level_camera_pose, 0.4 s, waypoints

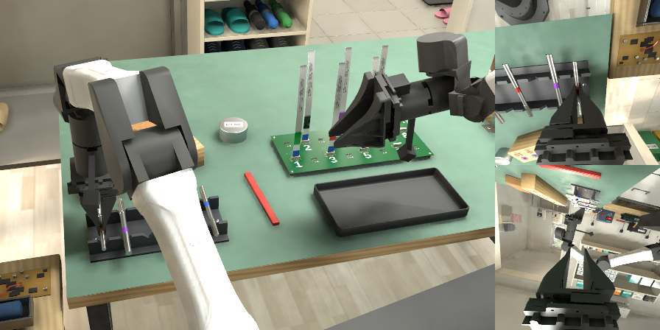R 174 558 819, -96 21 -17, 20 13 -97, 25. L -206 684 721, 0 100 -4, -97 -1 -26, 5. Camera 721, 3 60 80, 100 -5 0
R544639455404521483520513403025 L449671430500600496403499474005

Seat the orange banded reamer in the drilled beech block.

R544639455404520483520513403025 L452655445466594504415471457000
